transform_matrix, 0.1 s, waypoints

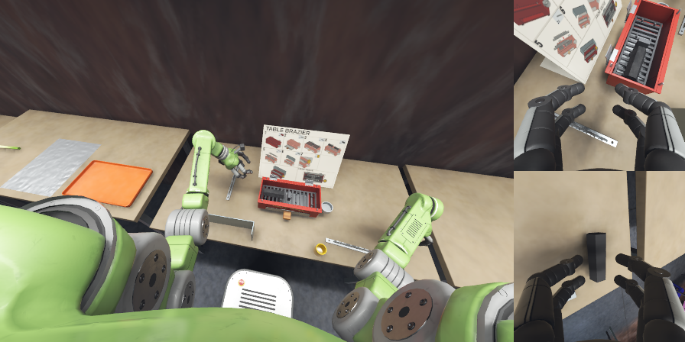R 416 -591 55, -9 -41 -91, -18 -89 42, 47, tips 18 -31 147, 18 32 147, -18 31 147, -18 -31 147. L 572 152 159, 22 -54 -81, -93 -37 0, 43, tips 19 30 146, 18 -30 146, -18 -29 146, -18 30 146. Base. Camera 105 12 816, 57 11 -81, 18 -98 0
right matrix: 0.980 -0.181 -0.087 0.416 -0.201 -0.888 -0.414 -0.591 -0.002 0.423 -0.906 0.055; gripper: 0.047; thumb: 0.018 -0.031 0.147; index: 0.018 0.032 0.147; middle: -0.018 0.031 0.147; ring: -0.018 -0.031 0.147
left matrix: 0.299 -0.930 0.216 0.572 -0.756 -0.369 -0.541 0.152 0.583 -0.001 -0.813 0.159; gripper: 0.043; thumb: 0.019 0.030 0.146; index: 0.018 -0.030 0.146; middle: -0.018 -0.029 0.146; ring: -0.018 0.030 0.146
base: 0.000 0.000 0.000

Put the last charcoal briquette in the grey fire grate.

right matrix: 0.980 -0.180 -0.082 0.414 -0.198 -0.889 -0.412 -0.595 0.002 0.420 -0.908 0.045; middle: -0.018 0.031 0.146
left matrix: 0.299 -0.930 0.215 0.572 -0.756 -0.369 -0.541 0.151 0.583 -0.001 -0.813 0.159; thumb: 0.019 0.029 0.146; middle: -0.018 -0.030 0.146; ring: -0.018 0.029 0.146
